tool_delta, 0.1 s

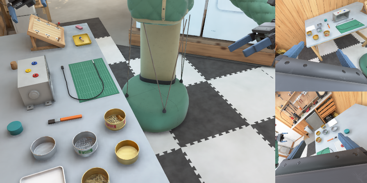R -395 347 874, 40 32 -86, -88 38 -27, 110. L 306 383 654, -87 46 -20, 1 41 91, 110. Camera 1426, 0 64 77, 100 1 0

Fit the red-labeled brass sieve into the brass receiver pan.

R500500500500500500500 L508506542503494491500
